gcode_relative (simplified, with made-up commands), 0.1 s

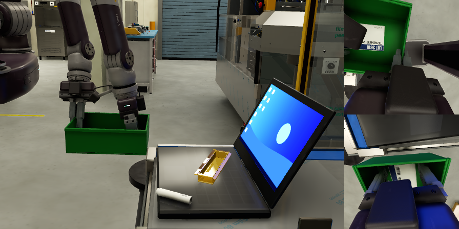R 420 -130 868, 18 -2 -98, -11 -99 0, 86. L 259 -66 894, -9 -46 -88, -98 20 0, 8. Camera 311 -1056 1206, 22 94 -28, 98 -22 2

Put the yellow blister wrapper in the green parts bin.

T1 G91 G1 X0.2 Y-0.4 Z17.4
T2 G91 G1 X0.0 Y0.0 Z0.0 A0.0 B0.0 C0.0 S6.1
